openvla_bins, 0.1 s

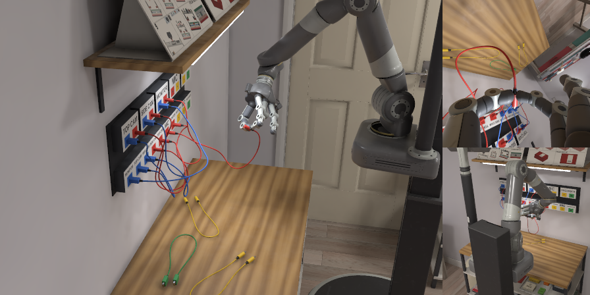R 101 -63 1847, -29 90 -32, 55 -11 -82, 3, tips 0 -16 157, 30 94 176, 0 9 160, -30 96 176. Base. Camera 1852, 1 -91 -42

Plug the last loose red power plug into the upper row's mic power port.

119 114 129 111 150 124 0 128 128 128 128 128 128 128 128 128 128 128 128 128 128 128
